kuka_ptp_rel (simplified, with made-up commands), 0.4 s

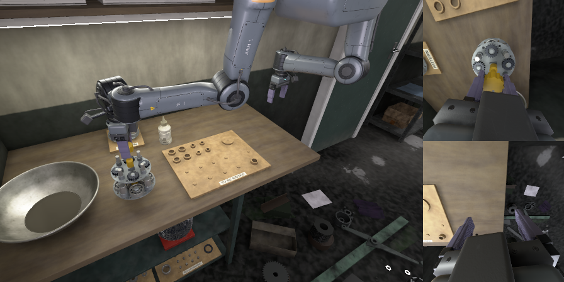R joints -19 -2 -5 107 69 -86 -65, 272 -283 1002, 0 0 -100, 0 -100 0, 94. L joints 7 -4 69 95 -65 -99 -126, 270 524 1038, -1 0 -100, -85 52 1, 40. Torso joints 741. Base. Camera -345 695 1519, 60 -53 -60, -63 -77 4

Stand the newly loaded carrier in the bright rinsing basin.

R: PTP_REL {A1 -0.03, A2 0.95, A3 -0.90, A4 0.32, A5 1.07, A6 -0.69, A7 0.07}
L: PTP_REL {A1 9.21, A2 -1.48, A3 6.45, A4 6.86, A5 3.76, A6 -11.06, A7 -2.89}
L: GRIP(30.3)
SET_torso({t1 -2.2})
